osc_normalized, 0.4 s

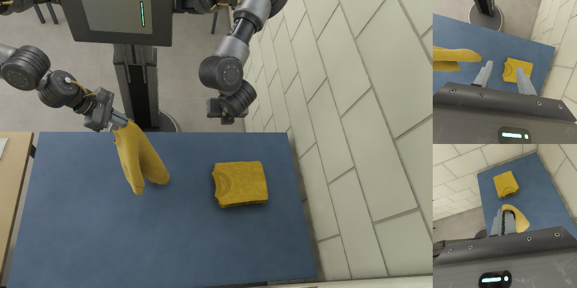R 521 46 1300, 6 73 -68, 100 -9 0, 3. L 492 324 1312, -35 -1 -94, -2 100 -1, 50. Base. Camera 976 158 2075, -44 17 -88, 7 99 15

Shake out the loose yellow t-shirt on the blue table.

[0.009, -0.070, 0.087, -0.195, 0.004, 0.020, 0.89, -0.079, -0.014, -0.133, -0.130, 0.181, 0.346, 0.04, 0.000, 0.000, 0.000]
